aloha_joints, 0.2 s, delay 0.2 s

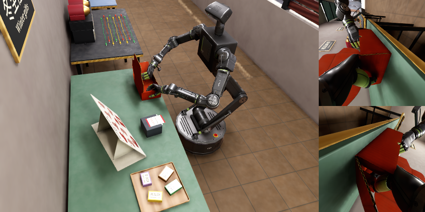R joints 42 41 -63 98 28 -23 -54, 589 -109 47, 92 -4 -38, -3 99 -15, 0, tips 16 39 124, 21 52 126, 4 51 124, -13 46 120, -28 49 110. L joints 37 41 -51 98 65 -32 -71, 560 108 40, 75 -9 -66, 4 100 -9, 8, tips 15 -34 125, 21 -58 124, 4 -58 125, -12 -57 122, -27 -58 109. Torso joints 380. Base. Camera 867 1430 1198, -20 -70 -68, -97 25 3
[0.646, 0.716, -0.891, 1.712, 1.127, -0.557, -1.237, 0.09, 0.015, -0.034, 0.125, 0.021, -0.058, 0.124, 0.004, -0.058, 0.125, -0.012, -0.057, 0.122, -0.027, -0.058, 0.109, 0.734, 0.717, -1.099, 1.714, 0.488, -0.407, -0.937, 0.00, 0.016, 0.039, 0.124, 0.021, 0.052, 0.126, 0.004, 0.051, 0.124, -0.013, 0.046, 0.120, -0.028, 0.049, 0.110, 0.380, 0.000, 0.000, 0.000]

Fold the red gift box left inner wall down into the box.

[0.616, 0.710, -0.913, 1.664, 1.190, -0.468, -1.343, 0.00, 0.016, -0.040, 0.122, 0.021, -0.057, 0.124, 0.004, -0.057, 0.123, -0.012, -0.056, 0.121, -0.027, -0.057, 0.109, 0.726, 0.705, -1.101, 1.698, 0.476, -0.406, -0.939, 0.00, 0.017, 0.073, 0.107, 0.018, 0.023, 0.110, 0.005, 0.052, 0.125, -0.012, 0.045, 0.119, -0.028, 0.049, 0.110, 0.380, 0.000, 0.000, 0.000]
